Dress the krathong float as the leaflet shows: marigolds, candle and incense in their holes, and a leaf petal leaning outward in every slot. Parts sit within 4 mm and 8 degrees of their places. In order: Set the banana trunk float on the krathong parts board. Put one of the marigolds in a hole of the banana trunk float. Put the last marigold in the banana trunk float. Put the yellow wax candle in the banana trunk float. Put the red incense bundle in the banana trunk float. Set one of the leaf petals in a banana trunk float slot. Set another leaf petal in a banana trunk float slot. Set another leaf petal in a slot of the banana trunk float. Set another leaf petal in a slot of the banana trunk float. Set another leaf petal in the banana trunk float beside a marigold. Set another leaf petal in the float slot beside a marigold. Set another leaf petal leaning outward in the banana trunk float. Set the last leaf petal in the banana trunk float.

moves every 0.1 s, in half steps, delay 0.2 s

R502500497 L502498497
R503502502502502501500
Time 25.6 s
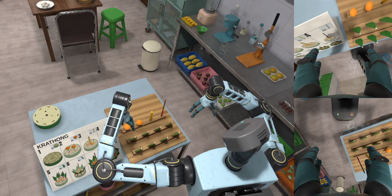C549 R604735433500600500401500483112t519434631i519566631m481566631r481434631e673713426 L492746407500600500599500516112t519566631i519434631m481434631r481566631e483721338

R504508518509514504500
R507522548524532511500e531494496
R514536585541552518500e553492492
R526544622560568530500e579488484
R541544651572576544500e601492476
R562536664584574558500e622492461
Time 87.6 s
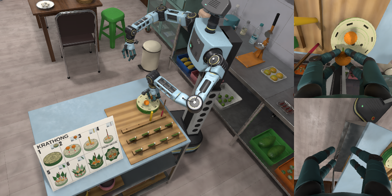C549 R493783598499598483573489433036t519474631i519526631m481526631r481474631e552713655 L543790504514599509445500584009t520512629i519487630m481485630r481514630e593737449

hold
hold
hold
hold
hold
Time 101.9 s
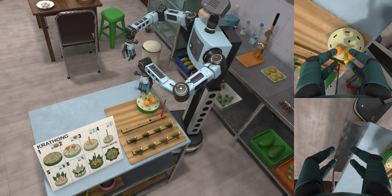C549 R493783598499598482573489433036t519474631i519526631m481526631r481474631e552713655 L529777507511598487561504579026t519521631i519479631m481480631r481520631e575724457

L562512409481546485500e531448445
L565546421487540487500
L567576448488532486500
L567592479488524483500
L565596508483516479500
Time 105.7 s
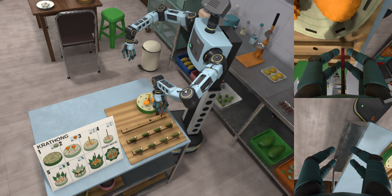C549 R493783598499598483573489433036t519474631i519526631m481526631r481474631e552713655 L558802484522588459588500547015t519516631i519484631m481489629r481510629e584723447

L499436504
L492422519496506499500e475462506
L482412539494514498500e449442526
L470410570494526495500e421424555
L461416594497534495500e410416582
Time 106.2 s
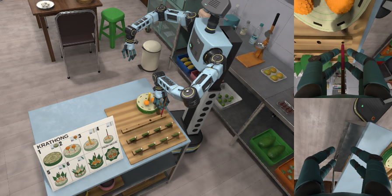C549 R493783597499598483573489433036t519474631i519526631m481526631r481474631e552713655 L557790486521588458589500546016t519516631i519484631m481489629r481510629e581717447

L458434612506542499500e420424585
L458454617513546503500e437448583
L459484616513546506500
L460508609508542506500
L452528587501532506500
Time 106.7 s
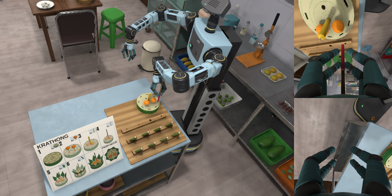C549 R493783598499598483573489433036t519474631i519526631m481526631r481474631e552713655 L548776506510589455598499520016t519516631i519484631m481489629r481510629e566704463

L443540562495522503500
L436550529494514501500
L439560503497510498500
L455560490
L474552487
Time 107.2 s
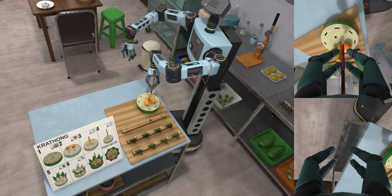C549 R493783598499598483573489433036t519474631i519526631m481526631r481474631e552713655 L537782521500588453600500501016t519516631i519484631m481489629r481510629e560708479

L491534493
hold
hold
hold
L502500497
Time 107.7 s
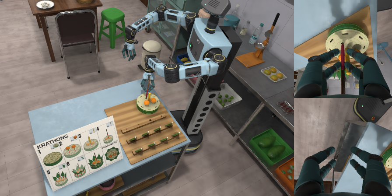C549 R493783598499598483573489433036t519474631i519526631m481526631r481474631e552713655 L532790519500588453600500499016t519516631i519484631m481489629r481510629e560711481

hold
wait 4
L501500498498500499500
L501504498496500499500
L503508500
L503510500
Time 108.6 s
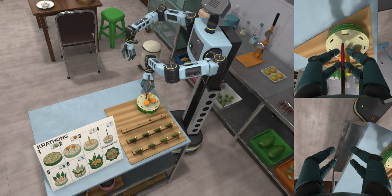C549 R493783598499598483573489433036t519474631i519526631m481526631r481474631e552713655 L532791519500588452600499499016t519516631i519484631m481489629r481510629e560711481

L503512500498500499500
L503514500
L503514500
L501514498
L501514498
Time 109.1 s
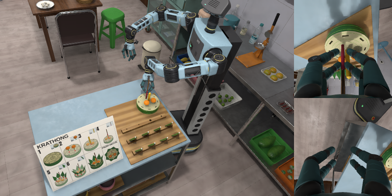C549 R493783598499598483573489433036t519474631i519526631m481526631r481474631e552713655 L532794519501587451600498500016t519516631i519484631m481489629r481510629e560713483

L502514497
L504514498
L504514498
L503510500
L501506498
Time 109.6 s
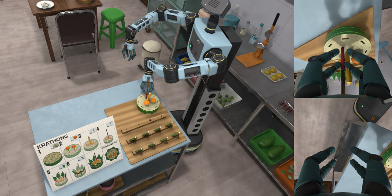C549 R493783598499598483573489433036t519474631i519526631m481526631r481474631e552713655 L532797519501587451600498499016t519516631i519484631m481489629r481510629e560715484

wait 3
Lm500509496r500491496
Lm500503499r500497499
Lt500501500i500499500m500499500r500501500
Lt500504500i500497500m500497500r500503500
Li500498500
hold
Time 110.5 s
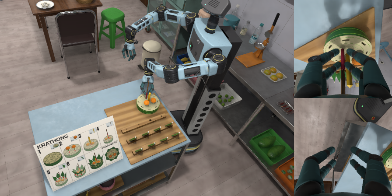C549 R493783598499598483573489433036t519474631i519526631m481526631r481474631e552713655 L532798519501587451600499499016t519516631i519484631m481488629r481512630e560715484

L503498502m500498500r500503500
L504492518m500497501r500504501
L506484535502498501500i500499500m500496501r500504501
L517478546503496502500m500496501r500503501
L532474546505488507500t500499500m500497501r500502501
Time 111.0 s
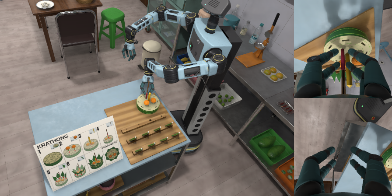C549 R493783598499598483573489433036t519474631i519526631m481526631r481474631e552713655 L532797521501587451600499499021t519520631i519482631m481485630r481516630e560715486

L568472531511474511500
L599470507518458516500
L618472471524440519500r500501500
L615472438528426517500
L598476409530418514500
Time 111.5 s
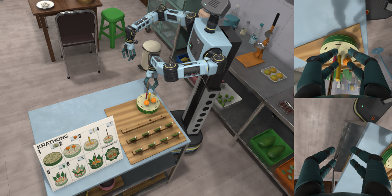C549 R493783598499598482573489433036t519474631i519526631m481526631r481474631e552713655 L543792528501591458599506515021t519519631i519481631m481481631r481518631e561714479

L575478389529416508500
L555482375528416504500
L541482367526416500500
L532482362523418500500
L529482357523418500500
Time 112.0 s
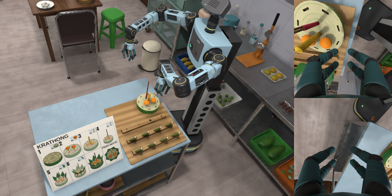C549 R493783598499598483573489433036t519474631i519526631m481526631r481474631e552714655 L560787509511598481574505567021t519519631i519481631m481481631r481519631e580711446

L527482353520418503500
L529482350522418505500
L535482349521420506500
L541482349521422509500
L549488348524424509500
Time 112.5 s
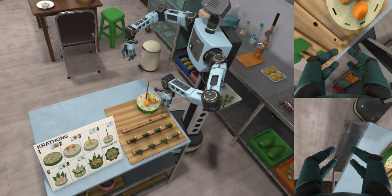C549 R493783597499598483573489433036t519474631i519526631m481526631r481474631e552714655 L566784479513599506524491597021t519519631i519481631m481481631r481519631e619705428

L553494349527430508500
L562508350531438506500
L564518357533446503500e582488522
L561532378531456499500e547498514
L551538403527468498500e512506504
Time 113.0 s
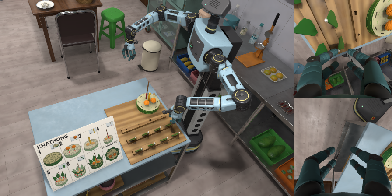C549 R493783597499598483573489433036t519474631i519526631m481526631r481474631e552714655 L576782449498596529475471593021t519519631i519481631m481481631r481519631e649699431

L536542439520480498500e491508495
L519538469511488499500e482506494
L509526489e485506493
Le491502495
L503504502498500499500
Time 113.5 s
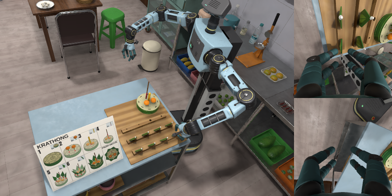C549 R493783597499598483573489433036t519474631i519526631m481526631r481474631e552714655 L584790433492589544458457580021t519519631i519481631m481481631r481519631e649700431

hold
hold
hold
L502498501
hold
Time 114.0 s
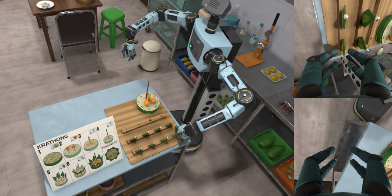C549 R493783597499598483573489433036t519474631i519526631m481526631r481474631e552714655 L584791433492590544457457580021t519519631i519481631m481481631r481519631e649700431

L502496504
hold
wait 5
L497518510t500496499i500504500m500504500r500496500
L494536518502500501500
L490558528t500498500i500501500m500501500r500499500
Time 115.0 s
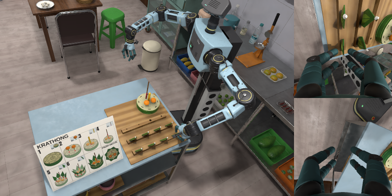C549 R493783597499598483573489433036t519474631i519526631m481526631r481474631e552714655 L584791433492590544457457580021t519519631i519481631m481481631r481519631e649700431

L488568531t500495499i500507498m500507498r500493498
L491566531t500501500i500501500m500500501r500499500
L492556527t500496499i500508498m500508498r500492498
L496534518t500501501i500499501m500499501r500501501
hold
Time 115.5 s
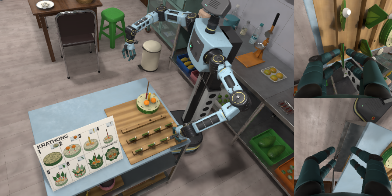C549 R493783597499598483573489433036t519474631i519526631m481526631r481474631e552714655 L582803438492589545457456579011t519514630i519486630m481486630r481514630e640703429

hold
hold
Lt500495500i500504500m500504500r500496500
hold
Lt500494500i500505500m500505500
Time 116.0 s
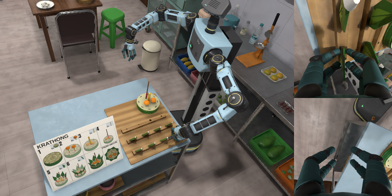C549 R493783597498598483573489433036t519474631i519526631m481526631r481474631e552714655 L582807440492589545457457579012t519514631i519486631m481486631r481514631e639703429

Lt500494500i500504500m500505500r500496500
Lt500500499i500499500m500505500r500496500
Lt500496498i500505498m500504498r500497499
Lt500489495i500515493m500513493r500487494
Lt500483492i500523488m500521488r500479488
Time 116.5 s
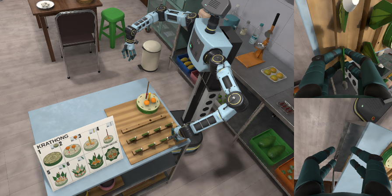C549 R493783597499598483573489433036t519474631i519526631m481526631r481474631e552714655 L582806440492589545458457579004t519510632i519489631m481491632r481510631e639703429

Lt500482491i500525486m500524486r500476486
hold
Lr500478487
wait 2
L502484501
L501466498
L501448498
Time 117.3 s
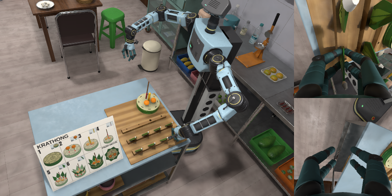C549 R493783597499598483573489433036t519474631i519526631m481526631r481474631e552714655 L581807440492589544458457579000t519508631i519491631m481493630r481508630e639703429

L500438500498498499500
L488426503492488497500
Re500500497 L471414508485478493500e537490511
L450404524477462490500e528496507
L434402545473450486500
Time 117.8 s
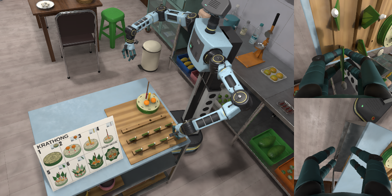C549 R493783597499598483573489433036t519474631i519526631m481526631r481474631e552714655 L580795439491590542454459579000t519508631i519491631m481493630r481508630e647700431

L427414570473440486500
L428430591475436490500
L433450610479436494500
L442466625484436498500
L450480634488434499500
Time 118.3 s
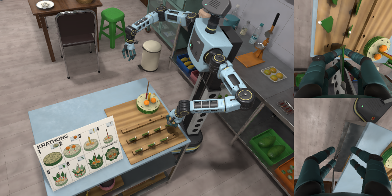C549 R493783597499598483573489433036t519474631i519526631m481526631r481474631e552714655 L567778451488597520425478562000t519507631i519491631m481493630r481508630e644700430

L458490640492434501500
L467498642496432505500
L474506643499430507500e364524507
L484514640501426511500
L492522636503422512500
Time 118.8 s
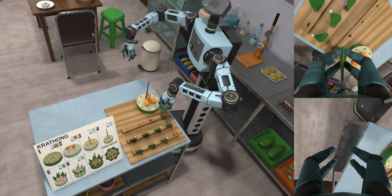C549 R493783597499598483573489433036t519474631i519526631m481526631r481474631e552714655 L556775478483598505404482523000t519507631i519491631m481493630r481508630e621704428

L500530632506416515500
L499538630506412518500
L494546623507410521500
L487552617506410525500e380588617
L479556601504420524500
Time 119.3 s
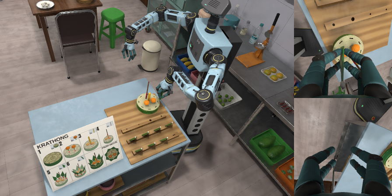C549 R493783597498598483573489433036t519474631i519526631m481526631r481474631e552714655 L554781505473596493409473467000t519507631i519491631m481493630r481508630e590716440

L477556581501434521500
L480554551500454516500
L486546527500472510500
L494530508
hold
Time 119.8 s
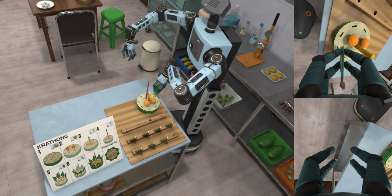C549 R493783598499598483573489433036t519474631i519526631m481526631r481474631e552714655 L549792523466592479440462429000t519507631i519491631m481492630r481508630e577730460

L502504497
hold
hold
hold
L501500498
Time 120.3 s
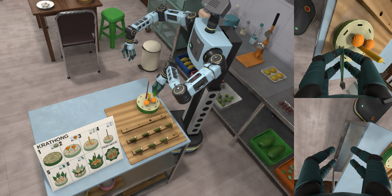C549 R493783598499598483573489433036t519474631i519526631m481526631r481474631e552714655 L548795523466592478443462427000t519507631i519491631m481492630r481508630e577731461

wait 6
L502500497
Lt500484492i500525485
hold
hold
hold
hold
hold
L503500500501500498500
L501502498507502495500
L501506498508502493500
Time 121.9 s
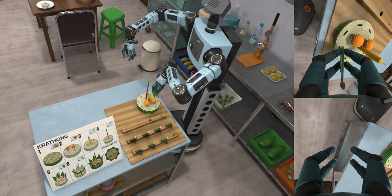C549 R493783598499598483573489433036t519474631i519526631m481526631r481474631e552714655 L548795523466592478443462427000t519508631i519491631m481492630r481508630e577731460

L501510498
L503512500
L503514500
L503514500
L501514498
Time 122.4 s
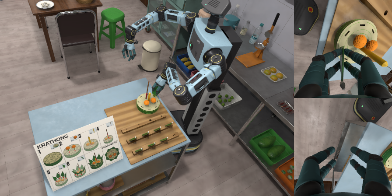C549 R493783598499598483573489433036t519474631i519526631m481526631r481474631e552714655 L548797523469593482442466426000t519508631i519491631m481492630r481508630e578731459

L501514498
L503514500
L503514500
L503514500
L501512498
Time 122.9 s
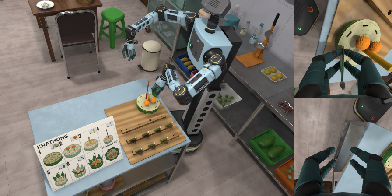C549 R493783598499598483573489433036t519474631i519526631m481526631r481474631e552714655 L548800523469593482442466426000t519508631i519491631m481492630r481508630e578733460

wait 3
Lt500485493i500524486m500522487r500479488
Lt500493497i500512495m500511495r500489495
Lt500501500i500499500m500499500r500501500
Lt500502500i500498500m500498500r500502500
Lt500504500i500496500m500496500r500504500
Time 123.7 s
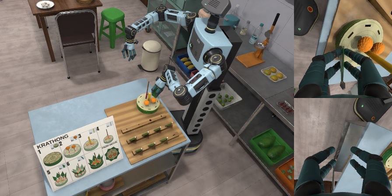C549 R493783598499598483573489433036t519474631i519526631m481526631r481474631e552714655 L548802523469593482442466426003t519509631i519490631m481491631r481509631e579733460

Lt500508500i500493500m500493500r500508500
Lt500508500i500493500m500493500r500508500
Lt500505500i500496500r500504500
Lt500501500i500499500
L506488502
L511470506
